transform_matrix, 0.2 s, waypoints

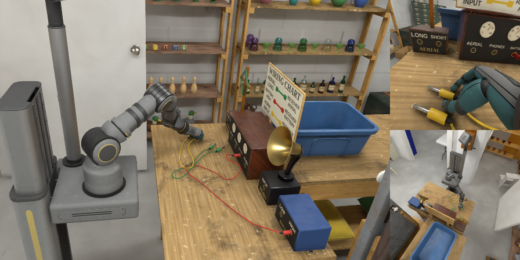R 473 425 12, 23 56 -80, 92 -39 0, 14, tips 13 20 104, 13 58 105, 5 37 63. Base. Camera 167 -993 847, 18 86 -48, 98 -17 6
matrix: 0.315 0.919 0.235 0.473 0.733 -0.393 0.555 0.425 0.603 -0.003 -0.798 0.012; gripper: 0.014; thumb: 0.013 0.020 0.104; index: 0.013 0.058 0.105; middle: 0.005 0.037 0.063
base: 0.000 0.000 0.000

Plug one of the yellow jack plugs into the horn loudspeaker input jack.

matrix: 0.316 0.920 0.234 0.473 0.733 -0.393 0.556 0.425 0.603 -0.004 -0.798 0.011; gripper: 0.008; thumb: 0.013 0.024 0.104; index: 0.013 0.053 0.105; middle: 0.005 0.036 0.062
